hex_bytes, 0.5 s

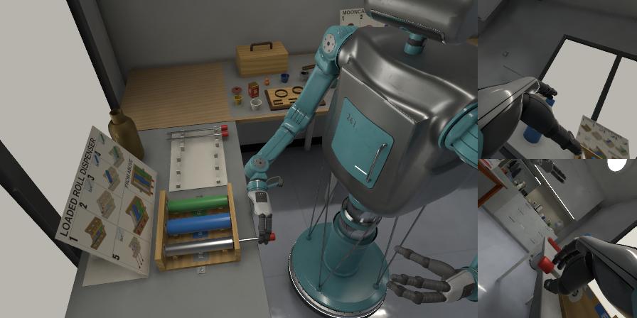R 43 833 490, -7 81 -58, 10 -57 -81, 34, tips 15 22 125, 21 71 126, 4 71 126. L 300 597 282, -86 7 50, 48 43 77, 96, tips 15 12 123, 21 -106 124, 4 -106 125. Base. Camera 1660, -3 71 70, 100 4 0

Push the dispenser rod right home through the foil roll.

9338007DE7FC72A80BF1980284C7FB80677E8018007A5802800800800800800800000800800800800800800800800800800800800
